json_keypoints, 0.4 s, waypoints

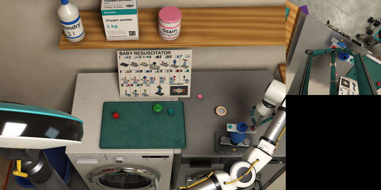R 485 -725 242, 0 0 -100, -3 100 0, 8, tips 0 -10 199, 9 5 199, -10 5 200. Base. Camera -194 -260 1564, 54 5 -84, 4 -100 -4
{"arm": {"points": [485.1, -724.8, 361.7, 485.2, -738.8, 241.7, 484.5, -710.9, 241.7], "thumb": [0.0, -9.8, 199.0], "index": [9.1, 5.0, 199.2], "middle": [-9.8, 4.7, 199.5]}, "base": [0.0, 0.0, 0.000]}

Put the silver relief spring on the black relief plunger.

{"arm": {"points": [485.1, -724.7, 354.4, 489.1, -733.6, 234.4, 480.8, -715.4, 234.4], "thumb": [0.0, -4.3, 197.2], "index": [0.9, 0.2, 196.3], "middle": [0.2, 0.7, 195.5]}}
